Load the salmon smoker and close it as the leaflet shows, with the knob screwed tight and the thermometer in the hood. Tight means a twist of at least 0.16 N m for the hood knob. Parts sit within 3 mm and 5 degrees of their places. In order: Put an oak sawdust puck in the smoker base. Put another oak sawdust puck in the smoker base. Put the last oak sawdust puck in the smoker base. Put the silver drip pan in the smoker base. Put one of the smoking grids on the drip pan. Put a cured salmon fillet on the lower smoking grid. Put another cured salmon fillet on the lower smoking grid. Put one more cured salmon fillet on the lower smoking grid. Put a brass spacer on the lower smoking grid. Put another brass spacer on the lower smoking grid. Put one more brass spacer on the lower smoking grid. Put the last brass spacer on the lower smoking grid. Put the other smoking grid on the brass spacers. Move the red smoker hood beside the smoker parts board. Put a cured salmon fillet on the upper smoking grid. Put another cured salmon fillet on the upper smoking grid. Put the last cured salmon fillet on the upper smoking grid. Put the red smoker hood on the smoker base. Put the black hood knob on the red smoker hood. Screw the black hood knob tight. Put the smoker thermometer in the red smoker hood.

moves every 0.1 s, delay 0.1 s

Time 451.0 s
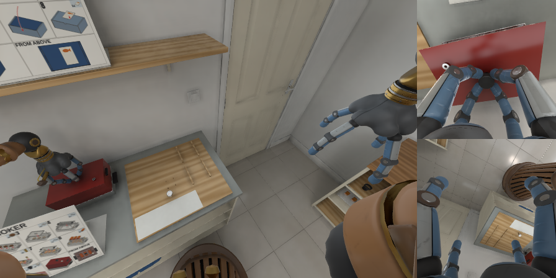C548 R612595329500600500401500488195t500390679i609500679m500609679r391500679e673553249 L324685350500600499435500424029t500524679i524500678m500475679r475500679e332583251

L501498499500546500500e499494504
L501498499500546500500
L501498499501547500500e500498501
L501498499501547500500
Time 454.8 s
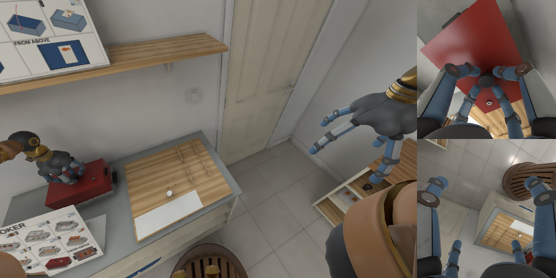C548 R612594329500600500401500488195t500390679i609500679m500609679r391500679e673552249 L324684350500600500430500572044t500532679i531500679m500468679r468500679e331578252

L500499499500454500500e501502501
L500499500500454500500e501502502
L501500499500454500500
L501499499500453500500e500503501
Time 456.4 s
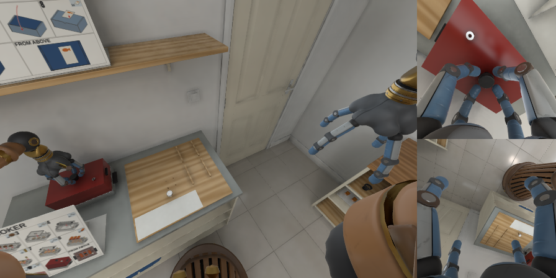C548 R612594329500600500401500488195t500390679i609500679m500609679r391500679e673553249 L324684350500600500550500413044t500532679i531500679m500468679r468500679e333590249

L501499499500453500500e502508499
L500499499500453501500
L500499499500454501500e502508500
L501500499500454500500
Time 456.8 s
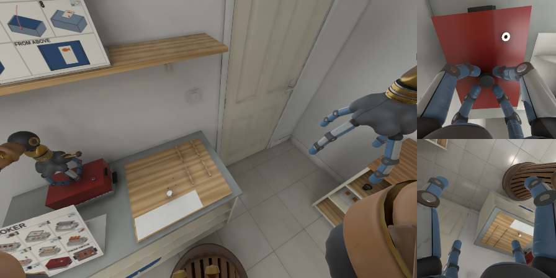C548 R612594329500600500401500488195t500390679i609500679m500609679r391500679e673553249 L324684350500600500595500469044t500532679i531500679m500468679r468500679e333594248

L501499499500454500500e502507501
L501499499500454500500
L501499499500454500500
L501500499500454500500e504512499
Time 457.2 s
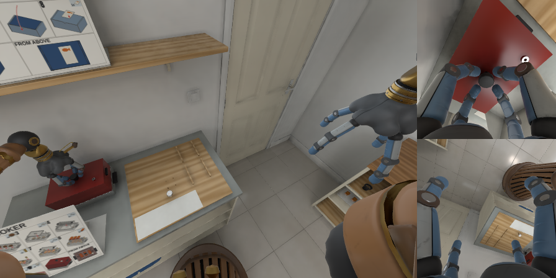C548 R612595329500600500401500488195t500390679i609500679m500609679r391500679e673553249 L324684350500600500588500547044t500532679i531500679m500468679r468500679e335599248

L500499499500454501500
L500499499500454501500e503509500
L501499499500457500500
L501499499500464500500e503508501
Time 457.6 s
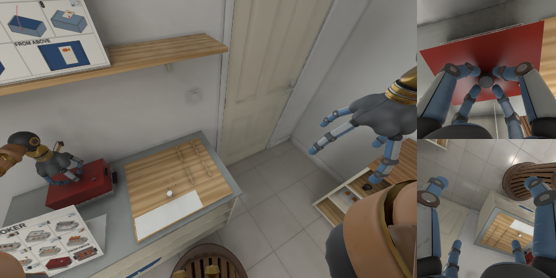C548 R612595329500600500401500488195t500390679i609500679m500609679r391500679e673553249 L324684350500600500544500590044t500532679i531500679m500468679r468500679e336603247

L500499499500476501500
L500499499500490500500
L501500499500498500500
hold
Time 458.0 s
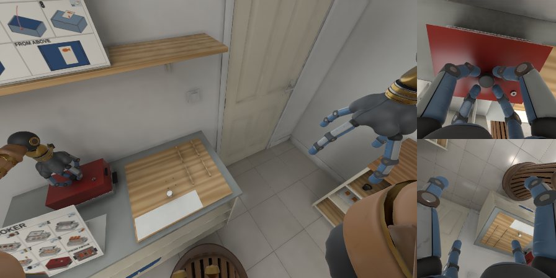C548 R612595329500600500401500488195t500390679i609500679m500609679r391500679e673553249 L324684350500600500515500599044t500532679i531500679m500468679r468500679e337605247

hold
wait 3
L500500499
hold
hold
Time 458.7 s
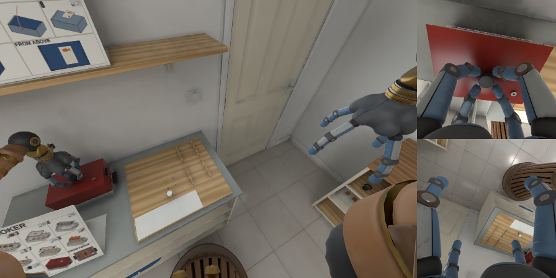C548 R612595329500600500401500488195t500390679i609500679m500609679r391500679e673553249 L324685350500600500516500599044t500532679i531500679m500468679r468500679e337606247

hold
Lt500496500i494500500m500505500r505500500
hold
Lt500496500i494500499m500505500
Lt500496500i494500499m500505500r505500500
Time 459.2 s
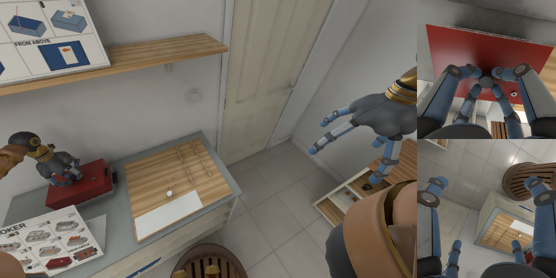C548 R612595329500600500401500488195t500390679i609500679m500609679r391500679e673553249 L324685350500600500516500599037t500529679i527500679m500472679r472500679e337606247

Lt500496500i499500499m500505500r505500500
Lt500496500i499500500m500505500r505500500
Lt500499499i496500498m500503498r503500498
Lt500496497i490500495m500508495r508500495
Lt500493496i486500494m500512494r511500494
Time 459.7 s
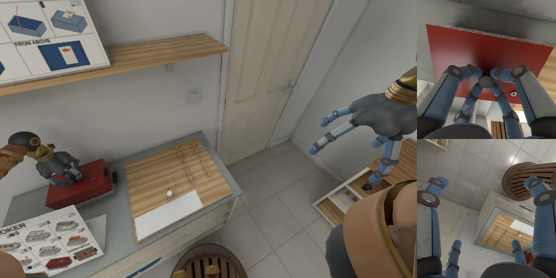C548 R612595329500600500401500488195t500390679i609500679m500609679r391500679e673553249 L324684350500600500516500599031t500526679i526500679m500475680r475500680e337606247

hold
L501498499500506500500i488500495m500511495
L501498499500516500500
L501499499501528500500r511499495e497492501
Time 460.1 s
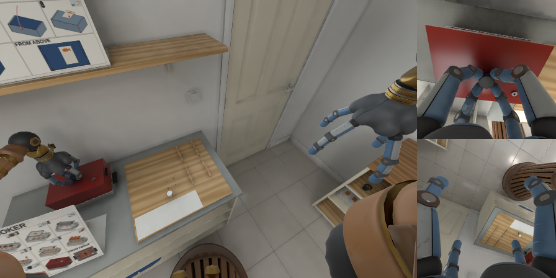C548 R612595329500600500401500488195t500390679i609500679m500609679r391500679e673553249 L324685350500600500523501597030t500525678i524500679m500476679r475501679e337605247

L501499499501539500500t500493497i487500494m501512494r512499494
L501498499500545500500t500491496i485500493m501514493r515499493e496488503
L501498499500546500500i484500492m501515492r516499492
L501499499500546500500e497489503
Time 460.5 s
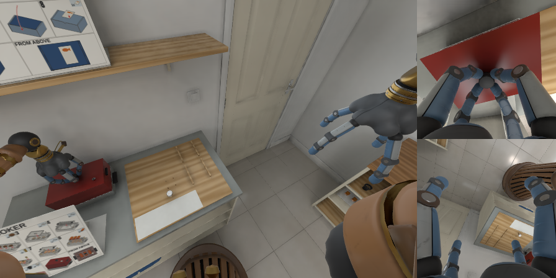C548 R612594329500600500401500488195t500390679i609500679m500609679r391500679e673553249 L324685350500600500568500573029t500525678i524500679m500476679r475501678e335601247

L501498499500546500500
L501498499500546499500e497488504
L501498499500546499500
L501498499500546500500
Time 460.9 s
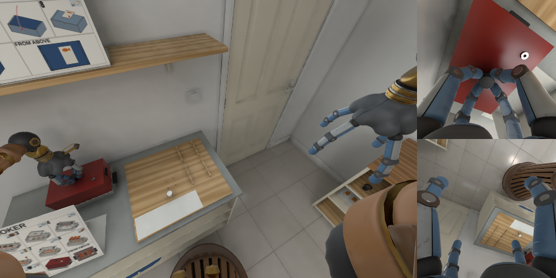C548 R612595329500600500401500488195t500390679i609500679m500609679r391500679e673553248 L324685350500600500599500510029t500525678i524500679m500476679r475500678e334596248

L501498499500546500500e498490504
L501498499500546500500
L501498499500546500500
L500498499500546500500e499493503
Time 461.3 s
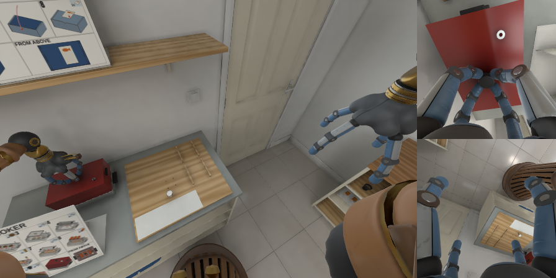C548 R612595329500600500401500488195t500390679i609500679m500609679r391500679e673553248 L324685350500600500582500442029t500525678i524500679m500476679r475500678e333593248

L500498499500546500500e498489504
L500498499500546500500
L501498499500546500500e499493503
L500498499500546500500
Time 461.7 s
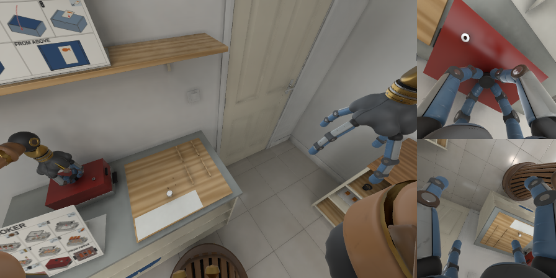C548 R612594329500600500401500488195t500390679i609500679m500609679r391500679e673553249 L324685350500600500515500401029t500525678i524500679m500476678r475501678e332588249

L500498499500546500500t500491495i484501492r515498492e499492505
L500498499500546500500
L501498499500546500500
L501498499500546500500e500495503
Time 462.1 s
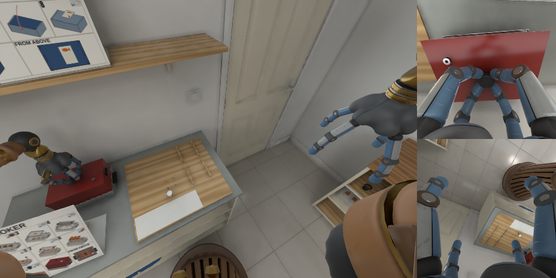C548 R612595329500600500401500488195t500390679i609500679m500609679r391500679e673553248 L324685350500600500454500411029t500525678i524500679m500476678r475500678e332586250

L501498499501546500500
L501498499501546500500e499493503
L501498499500546501500
L501498499500546501500
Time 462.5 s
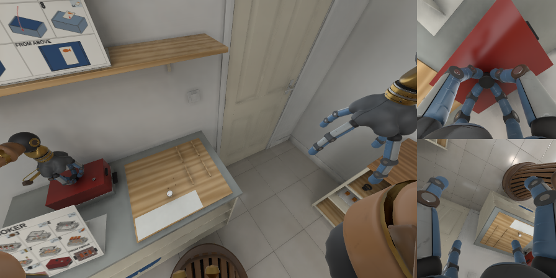C548 R612595329500600500401500488195t500390679i609500679m500609679r391500679e673553248 L324685350501600500407500464029t500525678i524500679m500476678r475500678e332584251

L501498499500546500500e500496502
L501498499500546500500
L501498499500546500500e500495503
L501498499500546500500
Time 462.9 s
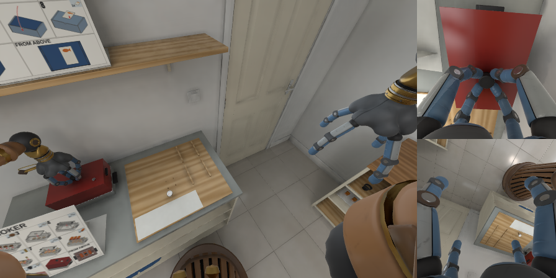C548 R612595329500600500401500488195t500390679i609500679m500609679r391500679e673553248 L324685350500600499406500534029t500525678i524500679m500476678r475500678e332583251

L501498499501546500500e499494503
L501498499501546500500
L501498499500541500500
L501498499500534500500i484502492m502514493r515498493
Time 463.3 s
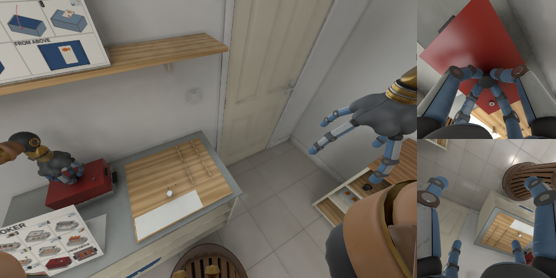C548 R612594329500600500401500488195t500390679i609500679m500609679r391500679e673553249 L324685350500600500451500587029t500525678i524500679m500476678r475500678e331580252

L501498499500522500500e500496503
hold
L501498499500501500500
hold
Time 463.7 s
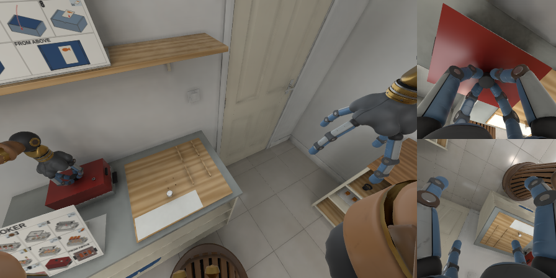C548 R612594329500600500401500488195t500390679i609500679m500609679r391500679e673553248 L324685350500600500484500599029t500525678i524501679m501476678r476500678e331579252

Lt500492496i485501493m501513494r513499494
Lt500496498i493500497m500506497r506499497
Lt500501500i501500500m500499500r499500500
Lt500501500
Lt500502500i501500500m500498500r498500500
Lt500502500i502500500r498500500
Lt500504500i503500500m500496500r496500500
Lt500503500i504500499
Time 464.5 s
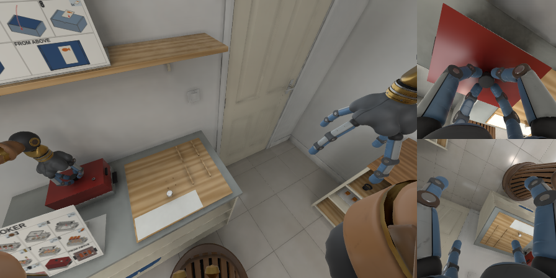C548 R612594329500600500401500488195t500390679i609500679m500609679r391500679e673553249 L324684350500600500484500599035t500528678i527501679m501473679r473500679e331579252

Li504500500m500496500r497500500
Lt500501500i503500500r498500500
Lr498500500
L500499499500493500500i501499500m499499500
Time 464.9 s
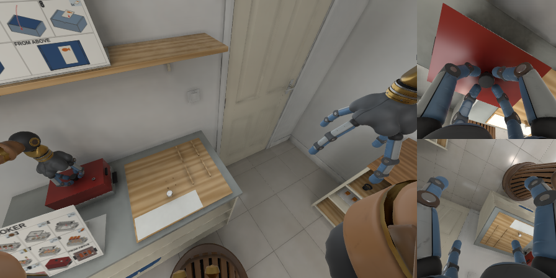C548 R612594329500600500401500488195t500390679i609500679m500609679r391500679e673553249 L324684350500600500484500599041t500531678i531501679m501469679r469500679e331579252

L500499499500482500500t500501501
L500499499501470500500
L501499499501460500500e500502501
L501499498500455500500
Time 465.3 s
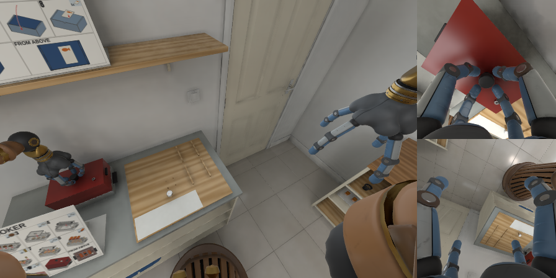C548 R612594329500600500401500488195t500390679i609500679m500609679r391500679e673552248 L323684350500600500451500587043t500532679i532500679m500469679r468500679e331580251

L501499499500455500500
L501499499500455500500e501505501
L501499499500454500500
L501499500500455500500
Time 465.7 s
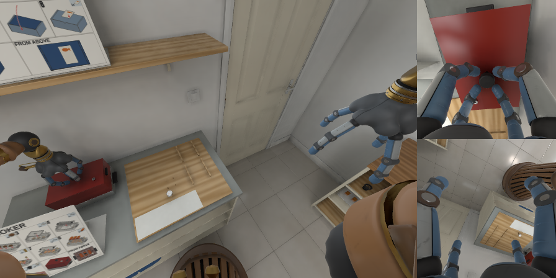C548 R612595329500600500401500488195t500390679i609500679m500609679r391500679e673553249 L324684350500600500406500534043t500532679i532500679m500469679r468500679e331582251

L501500499500455500500e503520498
L501499499500454500500
L500499499500455500500
L500499499500455500500e501506502
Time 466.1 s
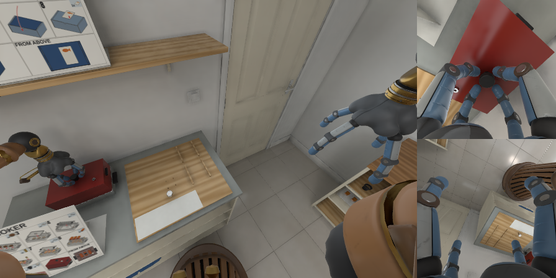C548 R612595329500600500401500488195t500390679i609500679m500609679r391500679e673553249 L324685350500600500407500464043t500532679i532500679m500469679r468500679e332589249

L501500499500454500500
L501499499500455500500
L500499499500459500500e502508500
L500499499500465500500
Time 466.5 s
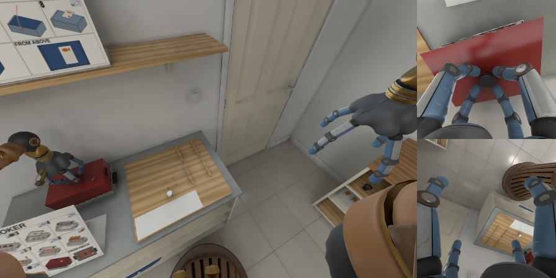C548 R612595329500600500401500488195t500390679i609500679m500609679r391500679e673553249 L324684350500600500451500413043t500532679i532500679m500469679r468500679e333592249

L501499499500476500500
L501499499500489500500
L500499499
hold
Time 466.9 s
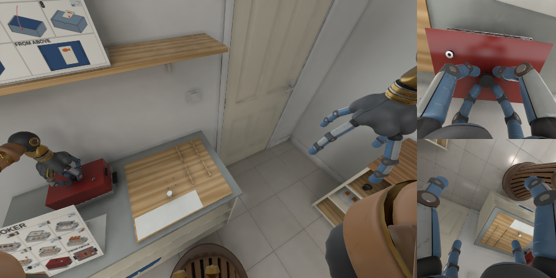C548 R612595329500600500401500488195t500390679i609500679m500609679r391500679e673553249 L324684350500600500480500402043t500532679i532500679m500469679r468500679e333594248

hold
Lt500494500i495500500m500505500r505500500
hold
Lt500494500i494500500m500505500r505500500
Lt500494500i494500500m500505500r505500500
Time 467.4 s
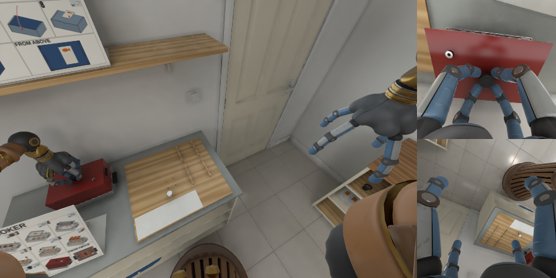C548 R612595329500600500401500488195t500390679i609500679m500609679r391500679e673553249 L324685350500600500479500402035t500527679i528500679m500472679r472500679e333594248

Lt500499500i494500500m500505500r505500500
Li497500500m500501500r505500500
Lt500494497i494500497m500506497r506500497
Lt500489495i488500493m500511494r511500494
Lt500486493i483500490m500516491r516500490
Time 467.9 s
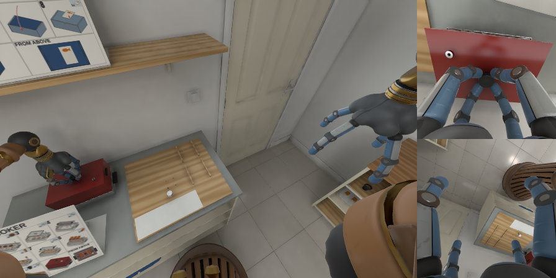C548 R612595329500600500401500488195t500390679i609500679m500609679r391500679e673553249 L324684350500600500479500402030t500525680i525500680m500475679r475500680e333594248

Lr515500492
L501499499500505500500t500488494i484500492
L501499499500514500500e499495503
L501499499500524500500i485501492
